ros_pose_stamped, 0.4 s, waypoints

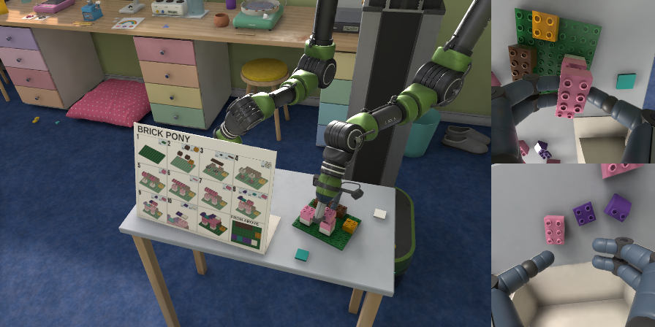R 421 -447 77, 0 0 -100, 15 99 0, 42, tips 0 -30 130, 12 29 130, -12 29 131. L 539 -130 74, -2 0 -100, 97 -25 -2, 27, tips 0 22 129, 12 -21 129, -12 -23 130. Base. Camera 1244 -96 848, -72 -26 -65, -30 95 -5
right_pose: {position: {x: 0.4208, y: -0.4475, z: 0.0767}, orientation: {x: 0.074, y: 0.997, z: 0.001, w: 0.002}}
right_gripper: {position: 0.0425}
right_thumb: {thumb_x: 0.0000, thumb_y: -0.0303, thumb_z: 0.1298}
right_index: {index_x: 0.0115, index_y: 0.0294, index_z: 0.1303}
right_middle: {middle_x: -0.0115, middle_y: 0.0291, middle_z: 0.1307}
left_pose: {position: {x: 0.5391, y: -0.1296, z: 0.0742}, orientation: {x: -0.790, y: -0.613, z: 0.009, w: 0.008}}
left_gripper: {position: 0.0272}
left_thumb: {thumb_x: 0.0000, thumb_y: 0.0224, thumb_z: 0.1288}
left_index: {index_x: 0.0115, index_y: -0.0209, index_z: 0.1294}
left_middle: {middle_x: -0.0115, middle_y: -0.0229, middle_z: 0.1300}
base: {forward: 0.0000, left: 0.0000, turn_left: 0.000}

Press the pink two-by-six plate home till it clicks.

right_pose: {position: {x: 0.4107, y: -0.4771, z: 0.0473}, orientation: {x: 0.139, y: 0.990, z: 0.002, w: 0.002}}
right_gripper: {position: 0.0428}
right_thumb: {thumb_x: 0.0000, thumb_y: -0.0305, thumb_z: 0.1298}
right_index: {index_x: 0.0115, index_y: 0.0287, index_z: 0.1306}
right_middle: {middle_x: -0.0115, middle_y: 0.0298, middle_z: 0.1311}
left_pose: {position: {x: 0.5390, y: -0.1294, z: 0.0734}, orientation: {x: -0.790, y: -0.612, z: 0.008, w: 0.008}}
left_gripper: {position: 0.0122}
left_thumb: {thumb_x: 0.0000, thumb_y: 0.0172, thumb_z: 0.1267}
left_index: {index_x: 0.0115, index_y: -0.0163, index_z: 0.1274}
left_middle: {middle_x: -0.0115, middle_y: -0.0186, middle_z: 0.1287}
base: {forward: 0.0001, left: 0.0000, turn_left: 0.000}
